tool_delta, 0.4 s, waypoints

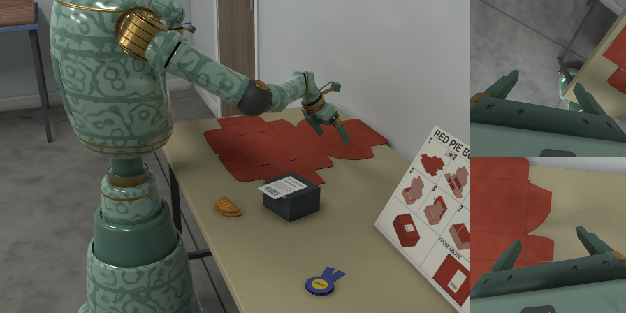R 286 758 1742, 47 86 17, 54 -13 -83, 110. L -240 686 2272, 0 100 0, 51 0 -86, 110. Base. Camera 1638, -1 43 90, 100 2 0

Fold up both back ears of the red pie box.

R454531495502473533500 L500500500 B500500500
